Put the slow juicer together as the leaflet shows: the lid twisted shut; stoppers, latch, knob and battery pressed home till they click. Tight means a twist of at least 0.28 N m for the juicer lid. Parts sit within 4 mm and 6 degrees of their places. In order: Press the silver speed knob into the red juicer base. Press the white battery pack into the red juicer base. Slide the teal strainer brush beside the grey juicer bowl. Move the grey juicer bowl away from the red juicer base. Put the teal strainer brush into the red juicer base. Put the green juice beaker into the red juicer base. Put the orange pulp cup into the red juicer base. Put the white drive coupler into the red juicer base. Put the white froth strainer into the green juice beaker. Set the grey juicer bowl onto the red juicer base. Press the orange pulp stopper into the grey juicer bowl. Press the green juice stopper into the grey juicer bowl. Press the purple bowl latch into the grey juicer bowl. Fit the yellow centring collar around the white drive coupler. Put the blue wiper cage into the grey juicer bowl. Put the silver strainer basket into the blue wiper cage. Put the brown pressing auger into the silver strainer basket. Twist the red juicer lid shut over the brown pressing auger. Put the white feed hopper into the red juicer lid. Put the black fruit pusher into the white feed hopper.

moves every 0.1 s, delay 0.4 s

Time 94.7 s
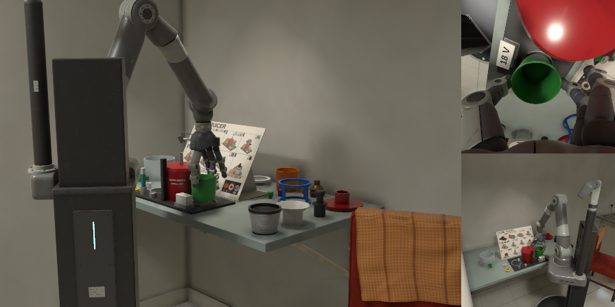C509 R477610790500600501547499588086t500441676i530595676m500550678r470597676e429466745

hold
hold
hold
Rt500507500m500490499
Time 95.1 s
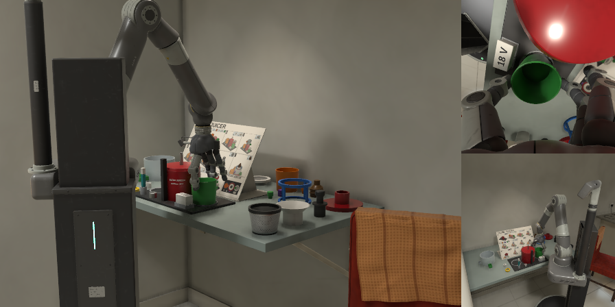C509 R477613790501600501547499589086t500441676i530595676m500550678r470597676e431467746

Rt500502500m500497500
Rt500499500m500501500
Rt500498500m500502500
Rt500497501m500503500
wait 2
Rt500495500i500514493m500509500r500513492
Rt500495499i500520489m500511500r500520488
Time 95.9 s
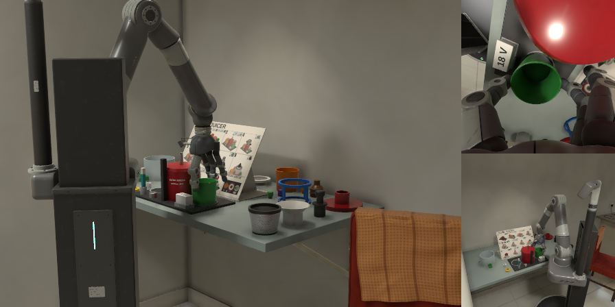C509 R477614790501600501547499589089t500439676i530595676m500552678r470597676e432467747

Ri500520488r500520487
Rt500499499i500516489r500514490
Rt500501500i500511491
Ri500507494r500505496
Rr500505496
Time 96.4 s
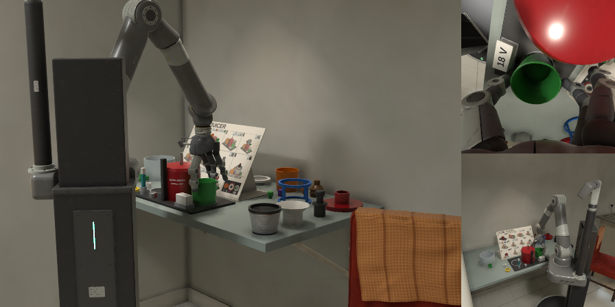C509 R477614790501600501547499589102t500434677i530606671m500560678r470608670e432467747

R500499500i500502498
R500490500
R500480500i500501499r500502498
R500477500
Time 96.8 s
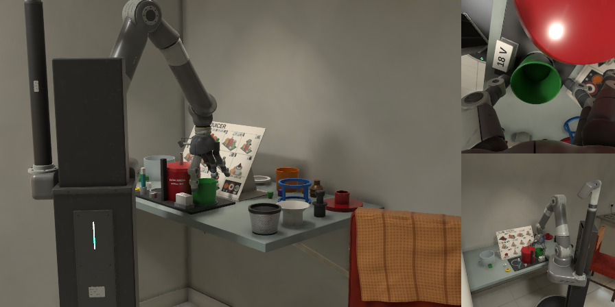C509 R477614790501600501547499589107t500433676i530622659m500564678r470621660e432467747

R500480500r500503497
R500489501
R500496500500500500500
hold
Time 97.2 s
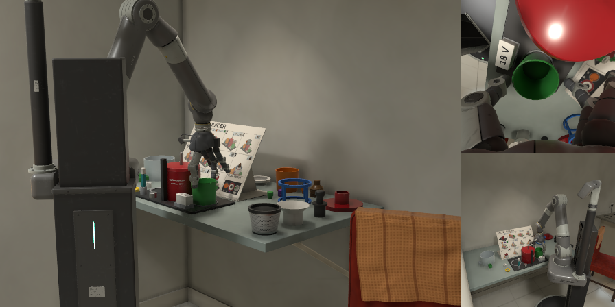C509 R477609790501600501547499589107t500434676i530624657m500564678r470622659e428466745

R500500500
hold
B500500495
B500500487
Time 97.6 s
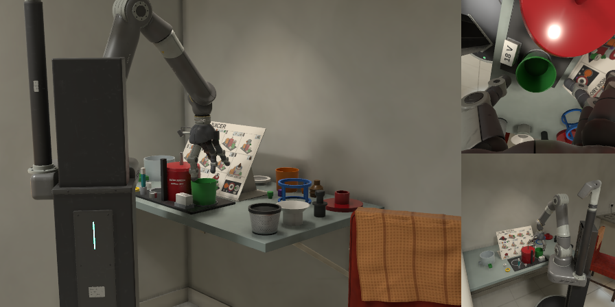C509 R477604790501600501546499589107t500434676i530624657m500564678r470622659e425464743

B500500477
B500500468
R501500499 B500500459
B500500451
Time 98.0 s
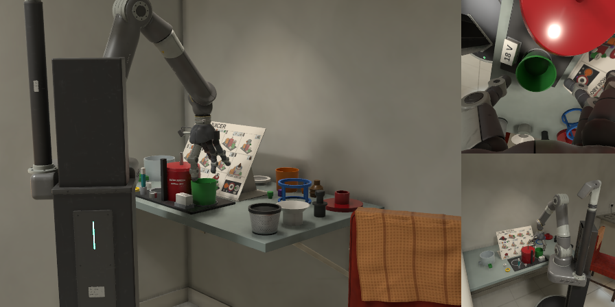C509 R477604789501600501547499588107t500434676i530624657m500564678r470622659e425464742

B500500444
B500500438
B500500433
B500500428
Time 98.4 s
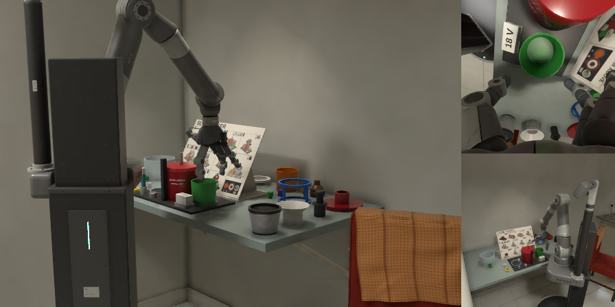C509 R486604780501600501557499582107t500434676i530624657m500564678r470622659e428464740

B500500424
B500500422
R500500499 B500500421
B500500421
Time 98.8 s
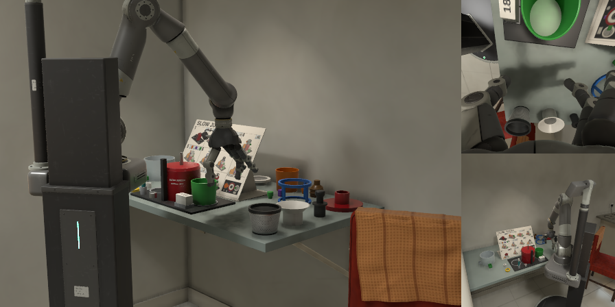C509 R498604762501600500572499570107t500434676i530624657m500564678r470622659e433464734

R500500500 B500500421
B500500423
B500500426
B500500430
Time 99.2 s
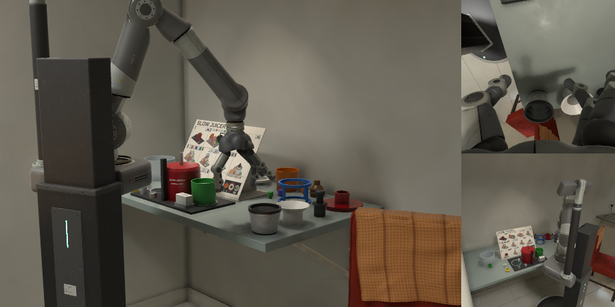C509 R507604737501600500586499551107t500434676i530624657m500564678r470622659e437464726

B500500435
B500500442
B500500449
B500500456
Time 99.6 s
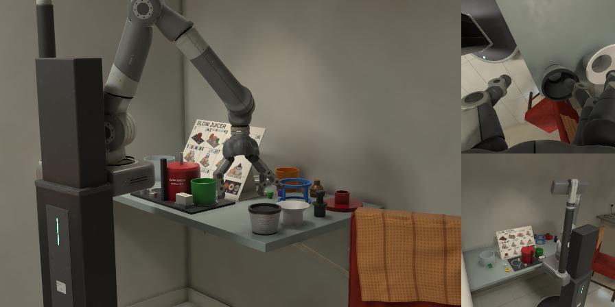C509 R510604712501600500596499529107t500434676i530624657m500564678r470622659e440464717

R500500501 B500500464
B500500473
B500500483
R500500501 B500500492
